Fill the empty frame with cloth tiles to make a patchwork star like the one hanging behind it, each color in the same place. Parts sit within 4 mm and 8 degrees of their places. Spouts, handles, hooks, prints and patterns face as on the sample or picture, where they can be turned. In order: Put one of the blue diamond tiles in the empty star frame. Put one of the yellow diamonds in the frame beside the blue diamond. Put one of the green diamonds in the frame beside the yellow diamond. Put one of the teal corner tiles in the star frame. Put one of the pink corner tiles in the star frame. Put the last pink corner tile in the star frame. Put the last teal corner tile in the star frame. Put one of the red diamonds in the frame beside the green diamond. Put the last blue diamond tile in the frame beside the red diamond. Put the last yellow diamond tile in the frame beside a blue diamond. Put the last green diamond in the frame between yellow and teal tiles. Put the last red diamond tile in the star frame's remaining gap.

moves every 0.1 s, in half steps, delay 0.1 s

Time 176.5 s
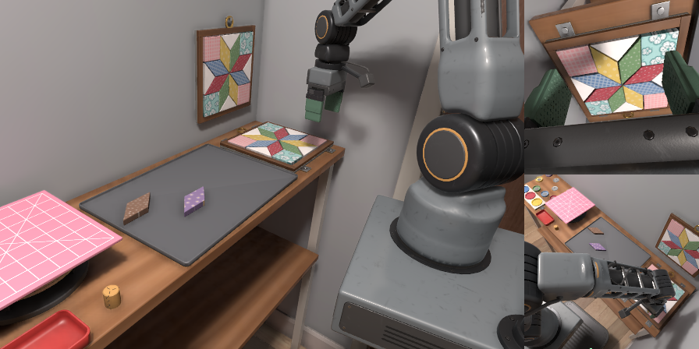C528 R544575470500600500445500417094e572481403

hold
hold
hold
hold
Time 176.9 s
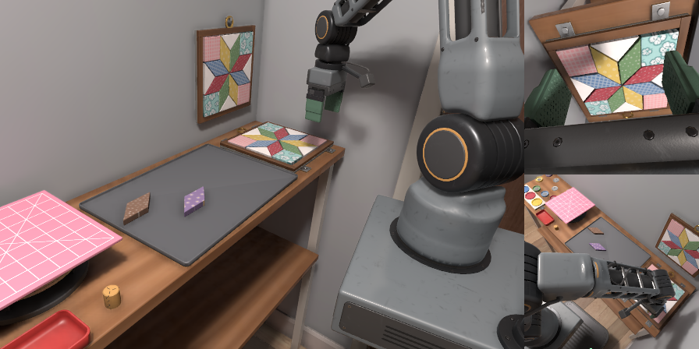C528 R544575470500600500445500417094e572481403

hold
hold
hold
hold
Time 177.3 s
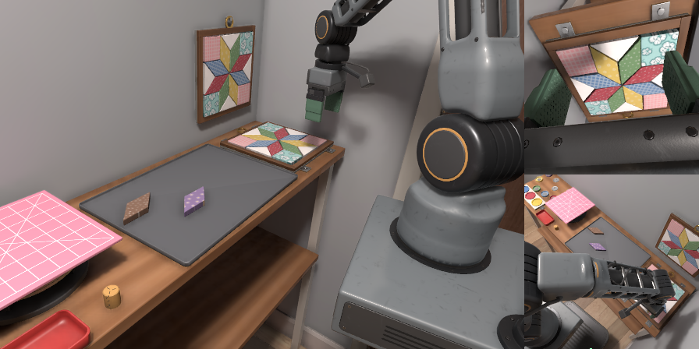C528 R544575470500600500445500417094e572481403

done
